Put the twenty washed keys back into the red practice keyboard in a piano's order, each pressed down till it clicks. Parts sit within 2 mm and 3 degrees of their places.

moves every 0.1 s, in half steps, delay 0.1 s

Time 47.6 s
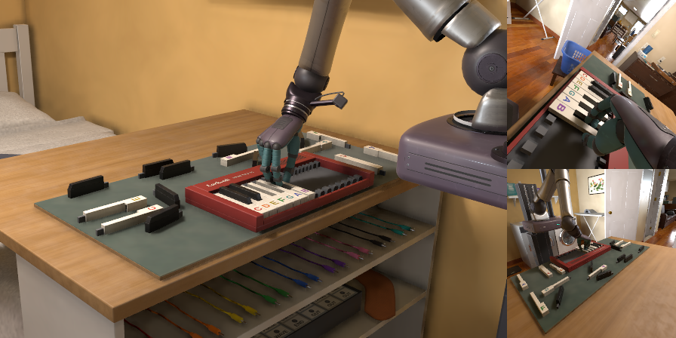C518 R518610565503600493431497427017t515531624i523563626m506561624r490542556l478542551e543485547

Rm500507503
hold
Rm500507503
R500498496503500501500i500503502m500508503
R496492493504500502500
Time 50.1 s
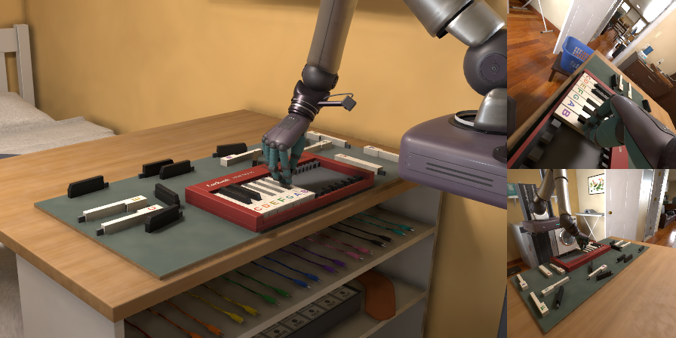C518 R520609562499600500431499427000t513540625i523545624m506549624r490540562l479539556e545481544

R505526504l501501498
R505514504r500501497l500501498
R503498505502502499500
R497466502502506499500t503507497i501503501m500501500r500500501l500500501
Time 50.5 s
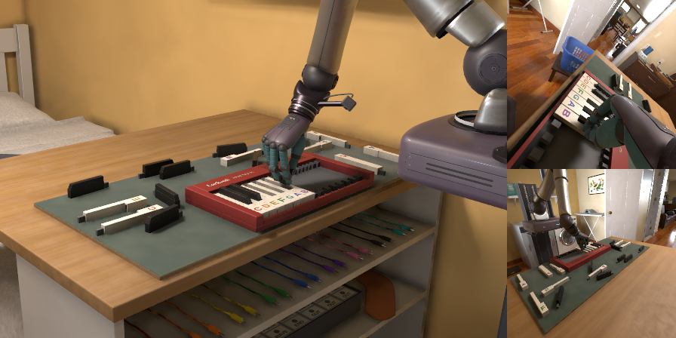C518 R520609561499600500431499427000t513541624i522546624m506549624r490540559l479540553e545481544

R484438493500512500500t502495500i501509501m500510501r500499504
R458434476500528500500t501486501i502516501m500515501l500499505
R431454459500546500500t500485501i501512501m500514501r500500506
R398478442500564500500i500511501r499501504
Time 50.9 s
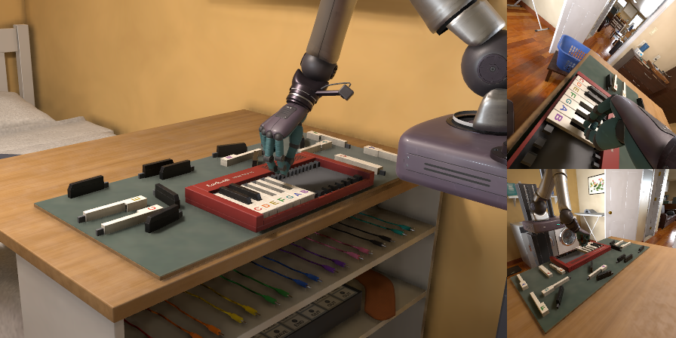C518 R517602561500600500426500432004t515538624i524556625m507558625r491540561l479540555e549475539

R372490430500580500500i499505500r499501503l500500502
R358494422501590502500r500500502l500500502
R351496419501594502500r500500501
R350498417501596502500
